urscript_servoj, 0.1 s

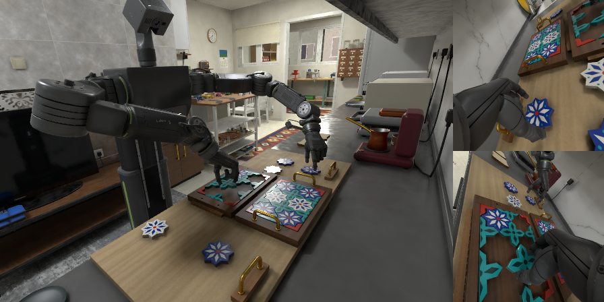R joints 93 40 -114 123 46 -45 58, 440 -39 958, 0 0 -100, 70 71 0, 19, tips 12 16 105, 12 58 105, 5 37 58, -8 35 51, -18 33 47. L joints 88 51 -108 77 118 -38 -40, 601 253 948, 0 -2 -100, -64 77 -2, 43, tips 13 -1 105, 12 -77 106, 5 -37 62, -8 -34 55, -18 -33 50. Torso joints 773. Base. Camera 844 -537 1294, -59 73 -34, 79 61 -5
servoj([1.6199, 0.6906, -1.9897, 2.1443, 0.8097, -0.7854, 1.0096]) # right
rq_move(195) # right
set_thumb([0.012, 0.016, 0.105]) # right
set_index([0.012, 0.058, 0.105]) # right
set_middle([0.005, 0.037, 0.058]) # right
set_ring([-0.008, 0.035, 0.051]) # right
set_little([-0.018, 0.033, 0.047]) # right
servoj([1.5307, 0.8883, -1.8835, 1.3428, 2.0617, -0.6617, -0.6979]) # left
rq_move(119) # left
set_thumb([0.013, -0.001, 0.105]) # left
set_index([0.012, -0.077, 0.106]) # left
set_middle([0.005, -0.037, 0.062]) # left
set_ring([-0.008, -0.034, 0.055]) # left
set_little([-0.018, -0.033, 0.050]) # left
set_torso([0.773])
set_base([0.000, 0.000, 0.0000])

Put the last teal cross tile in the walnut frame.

servoj([1.6159, 0.6564, -1.9957, 2.1058, 0.8515, -0.7972, 1.0050]) # right
rq_move(244) # right
set_thumb([0.012, 0.020, 0.104]) # right
set_index([0.013, 0.054, 0.104]) # right
servoj([1.5162, 0.8868, -1.8862, 1.3416, 2.0518, -0.6383, -0.6941]) # left
rq_move(120) # left
set_thumb([0.013, -0.002, 0.105]) # left
set_index([0.012, -0.076, 0.106]) # left
set_base([0.000, 0.000, -0.0002])
